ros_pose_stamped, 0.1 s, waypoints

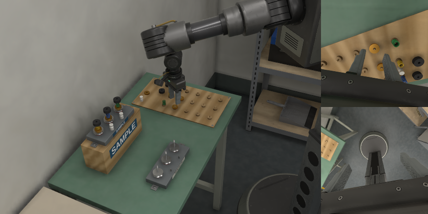R 306 -82 478, 0 0 -100, 0 -100 0, 110. L 345 495 57, 0 0 -100, 99 16 0, 39. Base. Camera -889 1000 1125, 72 -26 -64, -37 -93 -5
right_pose: {position: {x: 0.3065, y: -0.0818, z: 0.4778}, orientation: {x: 1.000, y: 0.000, z: 0.000, w: 0.000}}
right_gripper: {position: 0.1100}
left_pose: {position: {x: 0.3447, y: 0.4950, z: 0.0566}, orientation: {x: 0.650, y: 0.760, z: -0.001, w: 0.001}}
left_gripper: {position: 0.0386}
base: {forward: 0.0000, left: 0.0000, turn_left: 0.000}

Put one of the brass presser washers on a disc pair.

right_pose: {position: {x: 0.3054, y: -0.0814, z: 0.4782}, orientation: {x: 1.000, y: 0.000, z: 0.000, w: 0.000}}
left_pose: {position: {x: 0.3430, y: 0.4949, z: 0.0545}, orientation: {x: 0.650, y: 0.760, z: 0.001, w: 0.002}}
base: {forward: 0.0006, left: 0.0001, turn_left: 0.000}
